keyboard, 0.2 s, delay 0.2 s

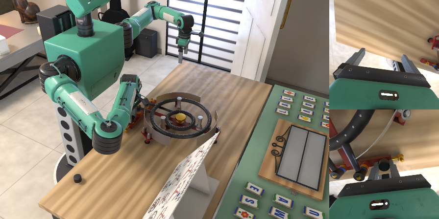R -132 952 1131, 1 100 -1, -46 -1 -89, 31. L 132 833 1556, 0 100 0, -31 0 -95, 110. Base. Camera 1006, 2 62 78, 100 -3 0

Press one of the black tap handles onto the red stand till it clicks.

R> f2 w1 x10
